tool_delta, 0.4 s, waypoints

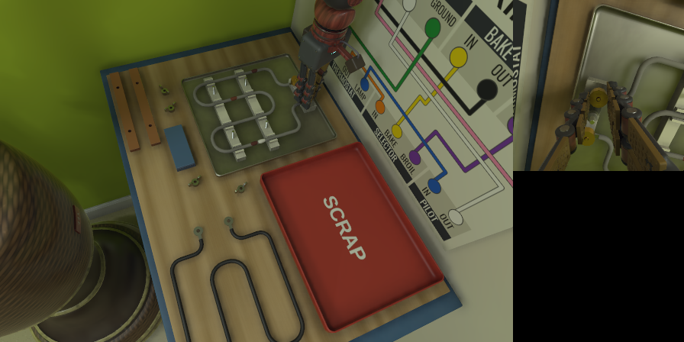R 162 588 498, 1 100 0, -77 1 -64, 22. Camera 651, 6 89 44, 100 -7 0

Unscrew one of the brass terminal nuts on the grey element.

R500500499499500404494
